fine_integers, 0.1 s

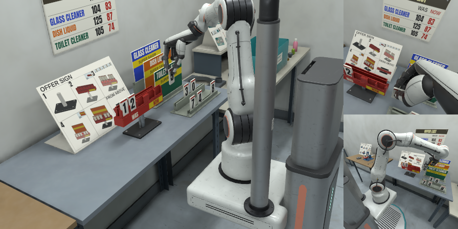R 542 -292 1058, 6 34 -94, 100 -3 5, 0, tips 21 54 176, 34 74 178, 9 77 177, -14 61 79, -31 59 72. Base. Camera -358 980 1626, 52 -72 -46, -83 -55 -7
54154,-29152,105823,-20764,-20314,-4152,0,2120,5439,17649,3423,7437,17849,888,7680,17746,-1410,6099,7924,-3106,5924,7212,0,0,0

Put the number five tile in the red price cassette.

54759,-24259,107411,-20604,-19828,-4509,0,2245,6971,17162,3186,6634,17568,795,7042,17451,-1449,6058,7951,-3037,5881,7279,-9,-2,-1
